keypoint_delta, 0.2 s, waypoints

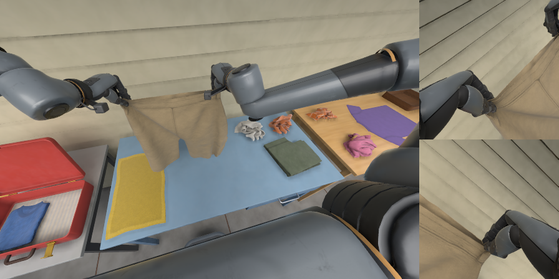R 23 293 486, -12 87 48, -22 -49 84, 0, tips 14 41 123, 24 48 124, 6 53 125, -13 48 121. L -288 290 403, 5 91 42, -9 42 -90, 0, tips 17 -36 125, 24 -51 125, 6 -51 126, -13 -48 120. Base. Head -14 52. Camera 1685, 0 78 62, 100 0 0

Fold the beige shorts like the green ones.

R500499499500500500500500500t506526487i499485493m500491496r500501499 L500500499500499501500499501t504465484i498520491m500512494r500500500 B500500500 E499500
